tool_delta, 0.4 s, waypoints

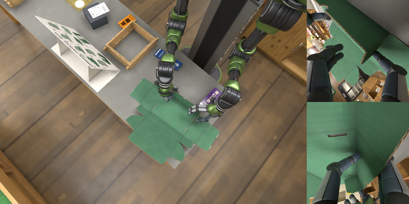R 166 1145 376, 42 90 -5, 50 -19 84, 0, tips 0 -2 142, 12 12 144, -12 12 144. L 277 1099 248, -79 59 -14, 60 70 -39, 71, tips 0 46 146, 12 -43 147, -12 -43 147. Base. Camera 1167, 5 96 28, 100 -5 0

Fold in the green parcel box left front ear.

R502500506499500500500t500518489i500480490m500476487 L552465507531545542497t500498500i500499500m500499500 B500500500
